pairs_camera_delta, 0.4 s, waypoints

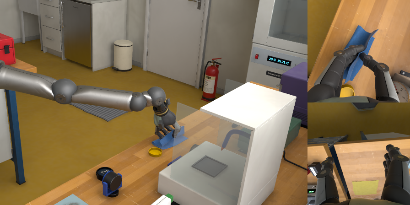R -559 274 931, -6 91 41, 64 -28 72, 126, tips 0 -75 145, 23 74 147, 0 74 147, -23 74 147. L 76 136 1562, 29 68 67, 92 0 -40, 0, tips 0 10 145, 23 4 144, 0 -7 149, -23 -21 145. Camera 802, 6 -91 -41

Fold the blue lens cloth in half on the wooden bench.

R: position x=+0 y=+0 z=+0 rotation rx=+0.0 ry=+0.0 rz=-0.1 | L: position x=+2 y=+1 z=+0 rotation rx=-0.4 ry=+0.4 rz=-0.3 thumb thumb_x=+0 thumb_y=-11 thumb_z=-5 index index_x=+0 index_y=+1 index_z=+0 middle middle_x=+0 middle_y=+11 middle_z=-4 ring ring_x=+0 ring_y=+0 ring_z=+0
